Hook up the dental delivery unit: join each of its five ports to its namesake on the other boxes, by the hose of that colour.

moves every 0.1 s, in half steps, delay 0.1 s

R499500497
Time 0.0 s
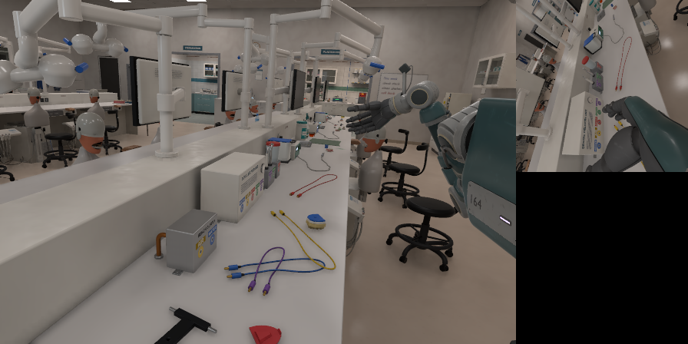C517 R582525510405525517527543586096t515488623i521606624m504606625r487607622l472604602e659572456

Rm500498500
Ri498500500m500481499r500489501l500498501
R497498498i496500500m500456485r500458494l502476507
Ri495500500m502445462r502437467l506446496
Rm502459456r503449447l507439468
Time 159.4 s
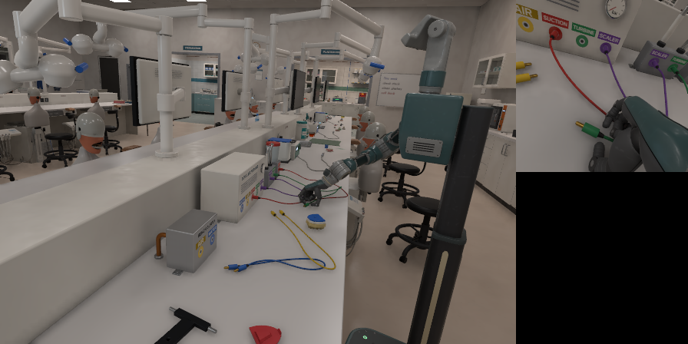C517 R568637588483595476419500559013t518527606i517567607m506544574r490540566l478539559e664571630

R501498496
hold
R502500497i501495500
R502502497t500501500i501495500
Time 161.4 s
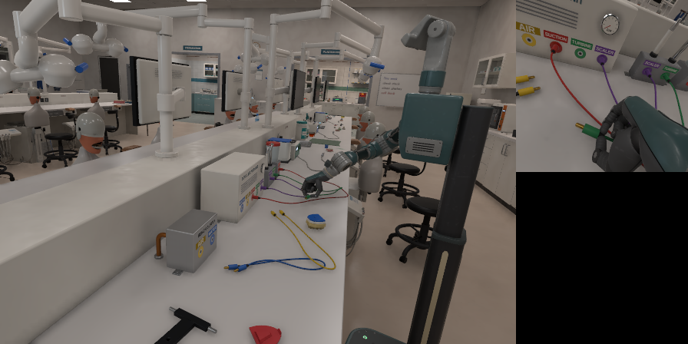C517 R568627587483595476419500559000t518536606i519553608m507544568r490540560l479540554e664568632

Rm500500497r500501497l500501498
hold
Rm500500497l500501498
R498494496500504500500
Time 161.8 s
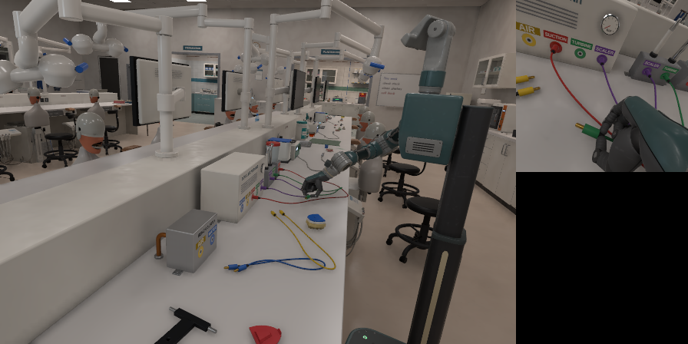C517 R568627587483595476419500559000t518536606i519553608m507544564r490541557l478541552e664568632

R491488496499510502500m500501498r499501499l500501499
R480476494498522503500e477508491
R468464493497536505500e463516484
R459452489495546507500e449524475
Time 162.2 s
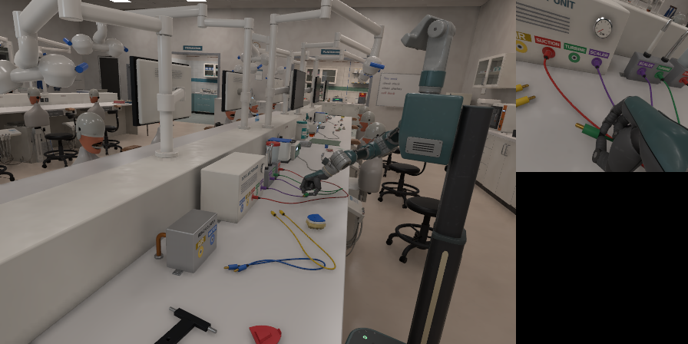C517 R564622587477595477429500570000t518536606i519553608m507545563r490542556l478542551e660570630

R455450488494552508500
R449456489494554508500
R445470489496554509500
R437484489496554509500e419532437
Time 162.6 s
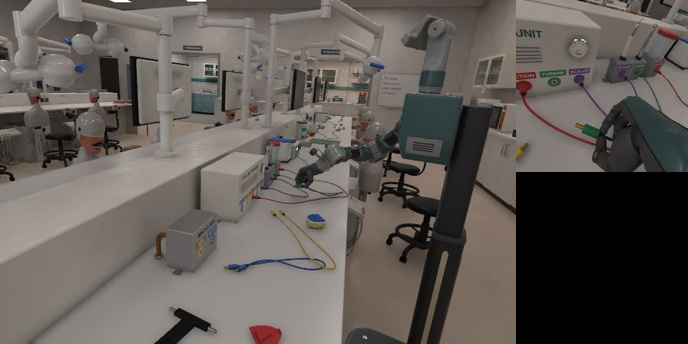C517 R554614586464592484459500591000t518536606i519553608m507545563r490542556l478542551e646577621

R434498486498556511500e418528429
R434512486499556512500e421524421
R437526486500554510500
R441536486500552510500
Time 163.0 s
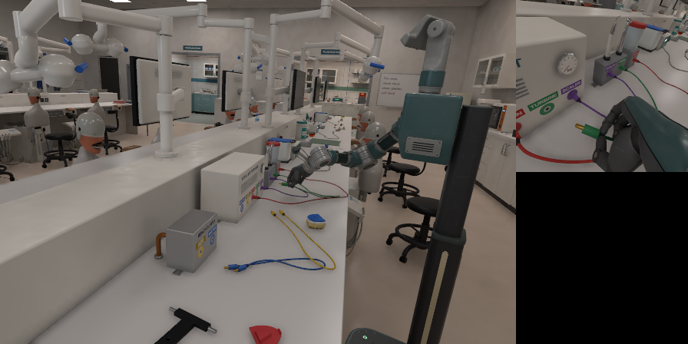C517 R540616584454589498497500600000t517536606i519553608m507545563r490542556l478542551e630582606

R443542488502550511500
R447546493503540509500
R451546500504526505500
R461538504501514503500
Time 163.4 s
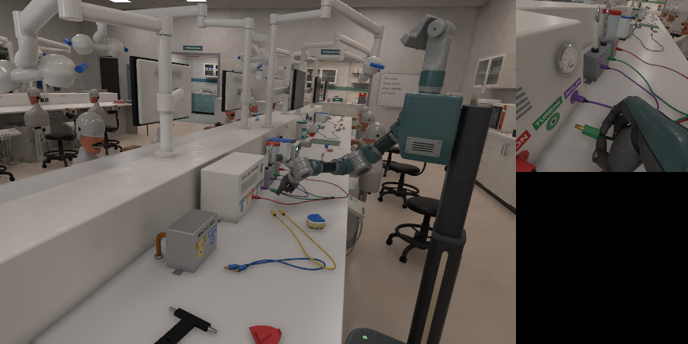C517 R528625583451586513525500597000t517536606i519553608m507545563r490542556l478542551e619584590

R472526505
R486514503
R494506501
hold
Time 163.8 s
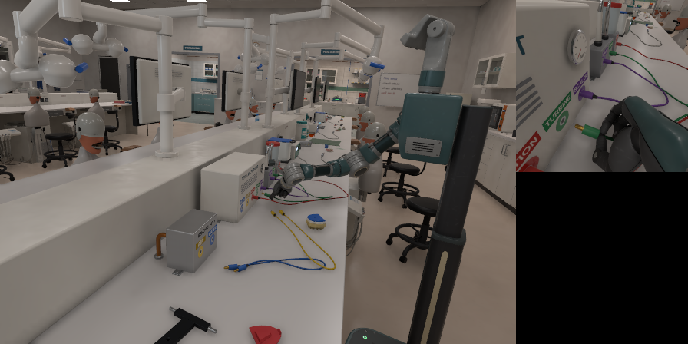C517 R524629584451586514527500596000t517536606i519553608m507545563r490542556l478542551e617583586

hold
hold
R489498502e486488500
R477496506e473476501
R471496507502500501500e470472501
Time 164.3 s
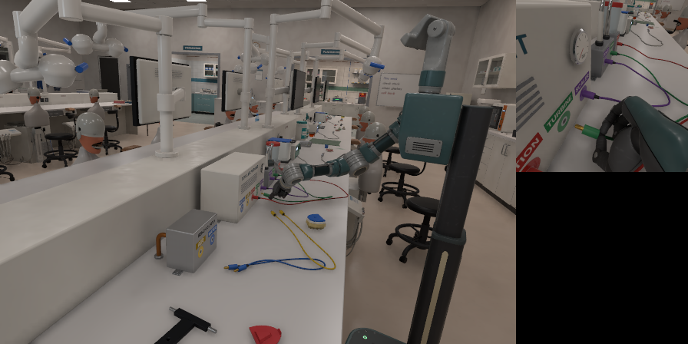C517 R522629585451586514527500596000t517536606i519553608m507545563r490542556l478542551e614581586

R478498504e474476499
R484498501e481482499
R489496502e484484499
R494494498e486484503
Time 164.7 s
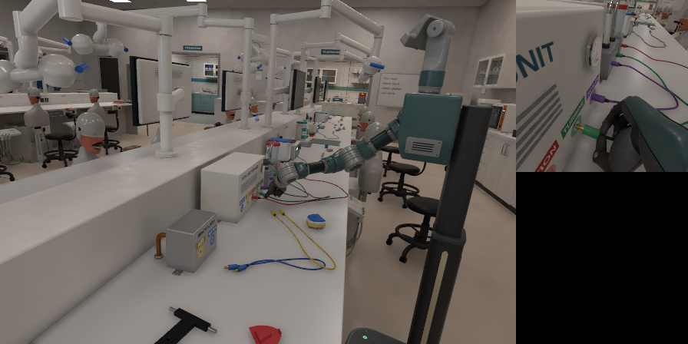C517 R518629586450586514527500596000t517536606i519553608m507545563r490542556l478542551e611577586

R492488494e486482503
R487484494e483482500
R485482494e482482498
R485484494e485486497
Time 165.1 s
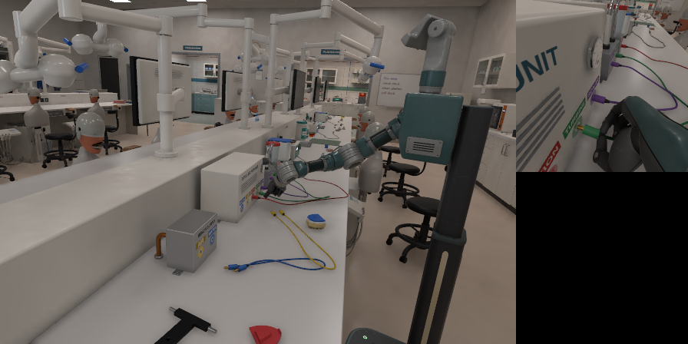C517 R518627586451586514528500596000t517537606i519554608m507545563r490542556l478542551e609575587

hold
hold
hold
R485494497
R479494495e483482493
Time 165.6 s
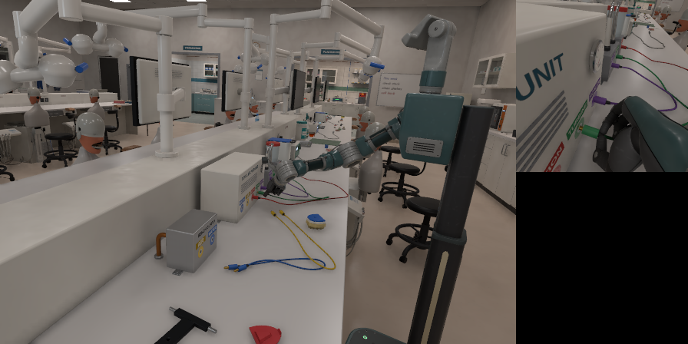C517 R517626586451586514528500596000t517537606i519554608m507545563r490542556l478542551e608574587

R469492496e476476489
R461490497e472472484
R459490496e474474485
R463492497e477476487
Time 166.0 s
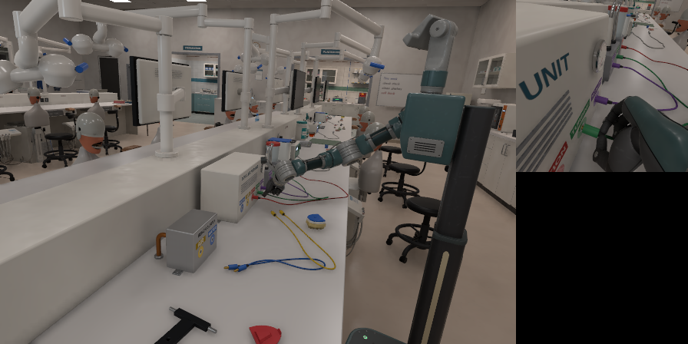C517 R516626585451586515528499596000t518538605i519555607m507545563r490542556l478542551e605570586

R464494499e481478489
Re484480491
R466498501
R467498502
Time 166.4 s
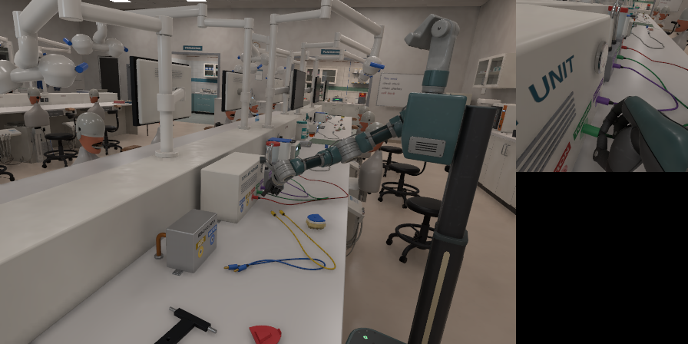C517 R515626585451586515529500596000t517538605i519556607m507545563r490542556l478542551e603569586

R480496501
R490494500
R497496501
R503496499
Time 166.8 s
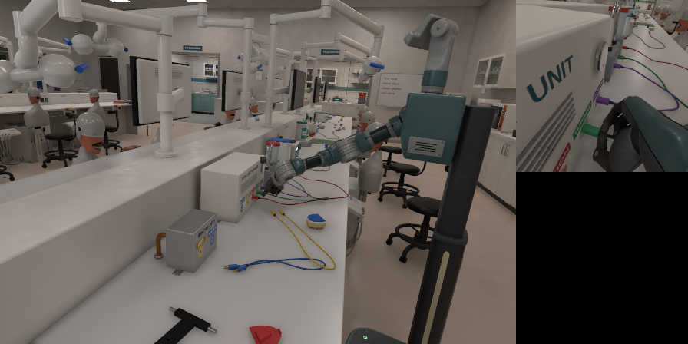C517 R516626585450586515528500596000t518538605i519555607m507545562r490542556l478542551e605570588

hold
hold
hold
R501498496t500504498i501494497m500500501r500501500
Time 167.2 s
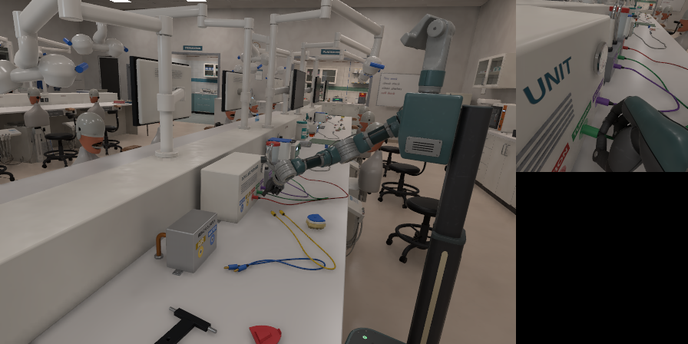C517 R516626586450586514527500596000t518537606i519554608m507545562r490542556l478542551e605570589

Rt500498500i500502499m500499505r500500502l500499501
R505498496t500492502i499510500m499498510r500499505l501499504
R509496494t500490501i499512500r500498509l501498505
R513488495i499510500
